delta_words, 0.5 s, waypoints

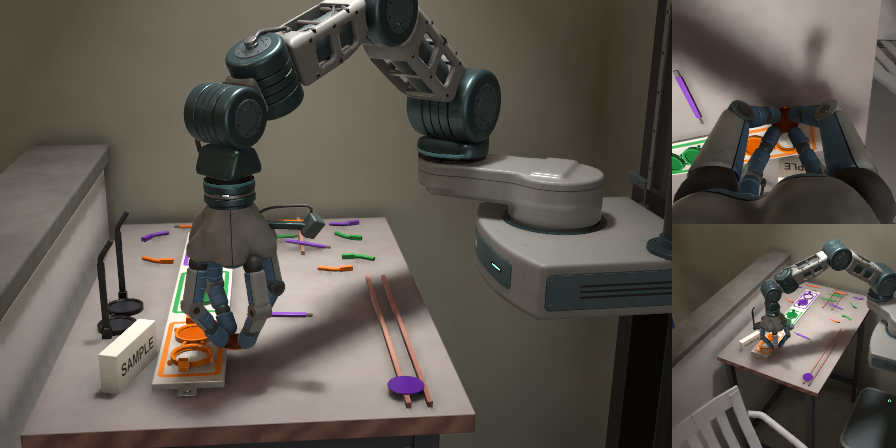R -121 445 969, 1 100 0, -80 1 -59, 22, tips 0 -19 157, 21 0 158, 0 22 157, -20 0 157. Base. Camera 494, 0 31 95, 100 0 0

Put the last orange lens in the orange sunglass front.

R left 55 up 1 away 1 tipleft 1 close 15t500506498i491500496m500491496r509500496 B500500500
